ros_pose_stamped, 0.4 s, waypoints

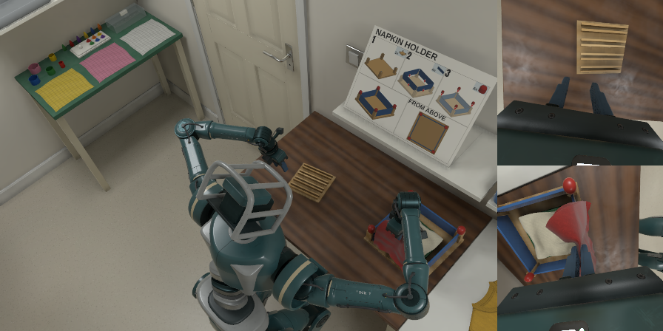R 434 -307 938, 0 0 -100, -100 7 0, 5. L 395 231 902, 21 -13 -97, 1 -99 13, 40. Base. Camera -318 -656 2369, 33 53 -78, 73 -67 -14
right_pose: {position: {x: 0.4339, y: -0.3067, z: 0.9379}, orientation: {x: -0.683, y: 0.730, z: 0.002, w: 0.001}}
right_gripper: {position: 0.0050}
left_pose: {position: {x: 0.3953, y: 0.2307, z: 0.9023}, orientation: {x: 0.992, y: 0.010, z: 0.105, w: 0.066}}
left_gripper: {position: 0.0397}
base: {forward: 0.0000, left: 0.0000, turn_left: 0.000}

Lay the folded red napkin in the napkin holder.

right_pose: {position: {x: 0.5262, y: -0.3140, z: 0.8652}, orientation: {x: -0.683, y: 0.730, z: 0.002, w: 0.001}}
right_gripper: {position: 0.0064}
